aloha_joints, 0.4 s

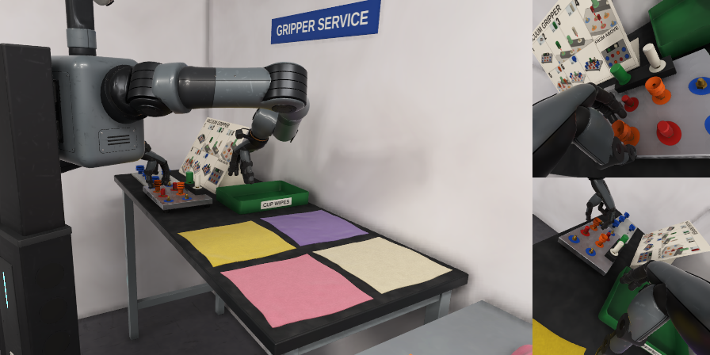R joints 66 80 -82 106 -61 39 132, 488 -136 147, -1 1 -100, 34 94 1, 96, tips 17 -13 122, 29 106 123, 6 107 125, -18 107 121. L joints -16 34 -24 138 0 -77 42, 421 218 68, 1 -1 -100, -100 -9 -1, 45, tips 17 -17 123, 26 -78 125, 6 -79 124, -13 -42 60. Torso joints 718. Base. Camera -471 -973 452, 77 59 -24, 62 -79 4
[-0.288, 0.590, -0.420, 2.410, -0.008, -1.348, 0.726, 0.47, 0.017, -0.017, 0.123, 0.026, -0.078, 0.125, 0.006, -0.079, 0.124, -0.013, -0.042, 0.060, 1.156, 1.403, -1.440, 1.856, -1.070, 0.678, 2.302, 1.00, 0.017, -0.013, 0.122, 0.029, 0.106, 0.123, 0.006, 0.107, 0.125, -0.018, 0.107, 0.121, 0.718, 0.000, 0.000, 0.000]

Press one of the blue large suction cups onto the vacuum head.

[-0.261, 0.593, -0.395, 2.451, 0.027, -1.411, 0.716, 0.56, 0.017, -0.012, 0.123, 0.026, -0.082, 0.124, 0.006, -0.082, 0.124, -0.013, -0.041, 0.065, 1.156, 1.402, -1.440, 1.856, -1.070, 0.677, 2.301, 1.00, 0.017, -0.013, 0.122, 0.029, 0.106, 0.124, 0.006, 0.107, 0.125, -0.018, 0.107, 0.121, 0.718, 0.000, 0.000, 0.000]
